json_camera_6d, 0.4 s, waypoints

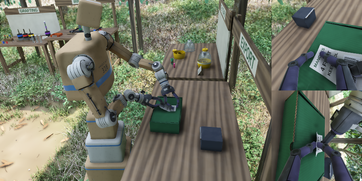R 168 91 1458, 88 26 40, 46 -69 -55, 0, tips 0 -7 146, 0 5 146. L 257 106 1446, 36 90 -25, -93 34 -11, 15, tips 0 16 146, 0 -16 147. Base. Camera 921, -9 -87 -49
{"right": {"position": [0.168, 0.091, 1.458], "rotation": [-0.134, -0.672, 0.728, 0.461, -0.693, -0.555], "gripper": 0.000, "thumb": [0.000, -0.007, 0.146], "index": [0.000, 0.005, 0.146]}, "left": {"position": [0.257, 0.106, 1.446], "rotation": [0.015, -0.272, -0.962, -0.932, 0.344, -0.112], "gripper": 0.015, "thumb": [0.000, 0.016, 0.146], "index": [0.000, -0.016, 0.147]}, "base": [0.000, 0.000, 0.000]}

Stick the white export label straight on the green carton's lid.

{"right": {"position": [0.167, 0.091, 1.458], "rotation": [-0.135, -0.673, 0.728, 0.461, -0.693, -0.555], "gripper": 0.000, "thumb": [0.000, 0.002, 0.142], "index": [0.000, -0.006, 0.141]}, "left": {"position": [0.258, 0.111, 1.451], "rotation": [0.019, -0.265, -0.964, -0.932, 0.345, -0.113], "gripper": 0.017, "thumb": [0.000, 0.016, 0.147], "index": [0.000, -0.016, 0.147]}, "base": [0.000, 0.000, 0.000]}
